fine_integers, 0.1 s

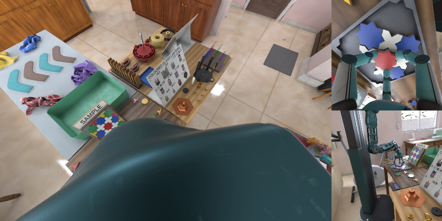R 261 149 36, 0 0 -100, -87 50 0, 49, tips 0 -33 152, 28 16 152, -29 16 152. Base. Camera 84 -24 850, 37 -16 -91, -40 -92 0
26065,14869,3649,-15703,27170,-12,4948,0,-3332,15152,2843,1641,15155,-2855,1649,15166,0,0,0

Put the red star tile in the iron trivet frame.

26060,14861,3671,-15699,27171,-14,5116,0,-3483,15154,2912,1673,15150,-2890,1611,15156,3,-3,-1
